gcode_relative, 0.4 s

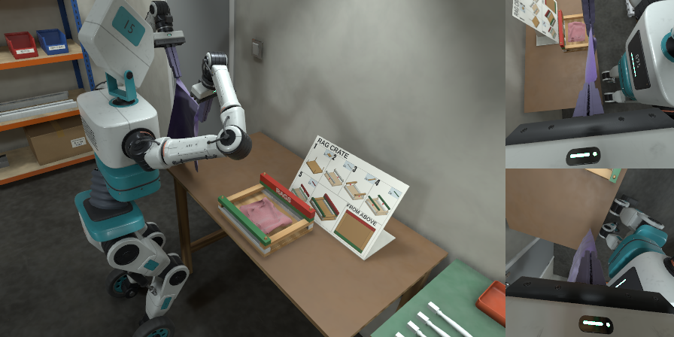R 311 -136 353, -2 38 -92, -98 -19 -6, 2. L 328 96 447, -1 -49 -87, -100 -4 4, 2. Base. Camera -269 -1211 941, 51 66 -56, 81 -59 4

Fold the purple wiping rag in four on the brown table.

T1 G91 G1 X7.1 Y7.3 Z35.1 A-7.7 B-5.5 C-7.5 S0.0
T2 G91 G1 X-9.0 Y23.6 Z-31.3 A1.0 B-8.2 C-1.1 S3.6
